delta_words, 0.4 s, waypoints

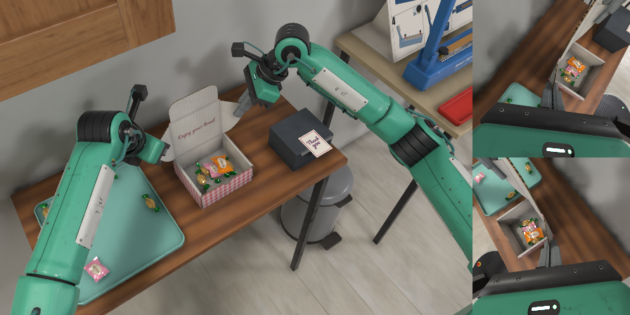R 7 712 652, -52 85 -9, -16 0 99, 1. L -166 709 534, 27 85 45, 86 0 -51, 1. Base. Camera 1651, 0 81 59, 100 0 0

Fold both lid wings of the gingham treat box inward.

R right 1 near 13 cw 17 close 1 L right 12 down 1 near 6 ccw 17 close 1 B500500500
